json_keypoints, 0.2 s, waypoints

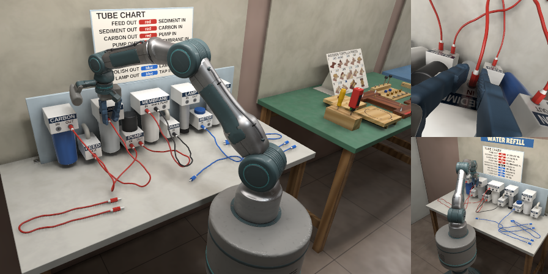R 559 417 207, 8 2 -100, -22 97 0, 22. Base. Camera -648 506 796, 80 -35 -49, -37 -93 6
{"arm": {"points": [548.8, 414.1, 326.2, 563.5, 396.2, 206.6, 554.1, 436.9, 206.7]}, "base": [0.0, 0.0, 0.000]}

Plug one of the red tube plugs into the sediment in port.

{"arm": {"points": [549.6, 414.5, 324.5, 559.6, 406.5, 204.8, 555.2, 426.1, 204.8]}, "base": [0.3, -0.7, 0.000]}
